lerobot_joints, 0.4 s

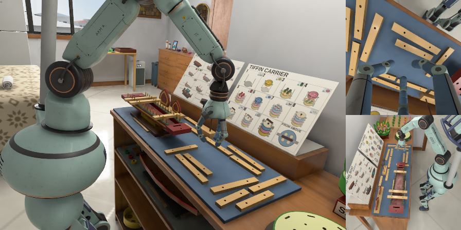R joints 34 27 105 6 43 -124, 396 -268 133, 0 0 -100, 7 100 0, 42, tips 0 -29 146, 25 15 146, -25 14 147. Torso joints 289. Base. Camera -144 -860 501, 49 80 -34, 86 -50 7
{"j1.pos": 33.6, "j2.pos": 26.5, "j3.pos": 104.7, "j4.pos": 6.1, "j5.pos": 43.0, "j6.pos": -123.6, "grip.pos": 29, "thumb_x.pos": 0.0, "thumb_y.pos": -29.2, "thumb_z.pos": 146.4, "index_x.pos": 25.1, "index_y.pos": 14.7, "index_z.pos": 146.3, "middle_x.pos": -24.7, "middle_y.pos": 14.3, "middle_z.pos": 146.8, "t1.pos": 289.0, "forward.pos": 0.0, "left.pos": 0.0, "turn_left.pos": 0.0}

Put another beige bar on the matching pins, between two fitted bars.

{"j1.pos": 41.3, "j2.pos": 36.9, "j3.pos": 92.5, "j4.pos": 6.4, "j5.pos": 45.1, "j6.pos": -130.5, "grip.pos": 29, "thumb_x.pos": 0.0, "thumb_y.pos": -29.4, "thumb_z.pos": 147.1, "index_x.pos": 25.2, "index_y.pos": 14.7, "index_z.pos": 146.3, "middle_x.pos": -24.5, "middle_y.pos": 14.1, "middle_z.pos": 146.8, "t1.pos": 289.0, "forward.pos": 0.0, "left.pos": 0.0, "turn_left.pos": 0.0}
